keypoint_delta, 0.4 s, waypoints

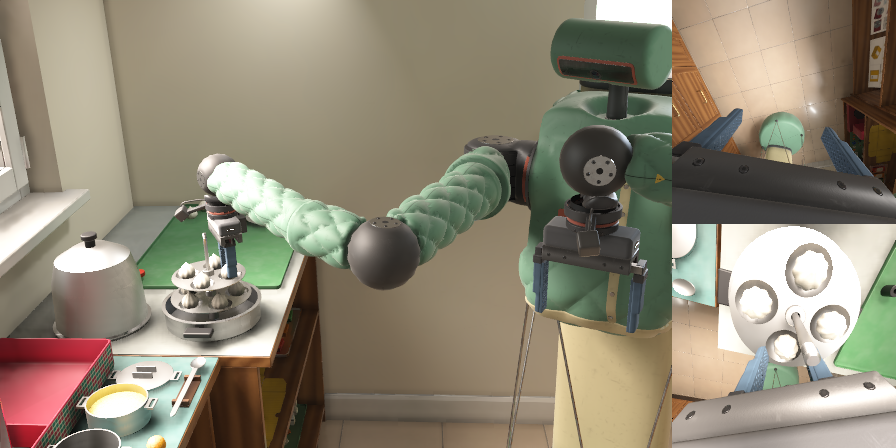R -264 700 1573, 0 100 0, -37 0 93, 45. L 307 508 946, 0 100 0, -84 0 54, 110. Base. Camera 830, -2 36 93, 100 5 0

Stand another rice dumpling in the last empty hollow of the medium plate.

R499496500501501500501501500 L500500500 B500500500
